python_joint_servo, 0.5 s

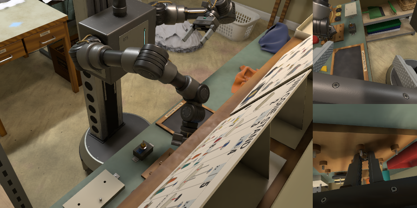R joints 114 4 -147 86 -71 5 -127, 625 -323 28, 22 -61 -76, 94 34 0, 13. L joints 86 43 -39 125 -65 32 -104, 397 89 309, -9 -87 -48, -89 29 -36, 110. Torso joints 581. Base. Camera 913 -952 980, -41 61 -68, 81 58 4
right.servo_j([1.992, 0.066, -2.571, 1.502, -1.239, 0.091, -2.220])
right.gripper.move(0.013)
left.servo_j([1.506, 0.749, -0.672, 2.177, -1.135, 0.555, -1.811])
left.gripper.move(0.110)
torso.move(0.581)
base.move(0.000, 0.000, 0.000)

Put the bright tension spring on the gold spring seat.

right.servo_j([2.048, 0.106, -2.539, 1.485, -1.244, 0.183, -2.267])
right.gripper.move(0.010)
left.servo_j([1.507, 0.748, -0.673, 2.177, -1.135, 0.554, -1.810])
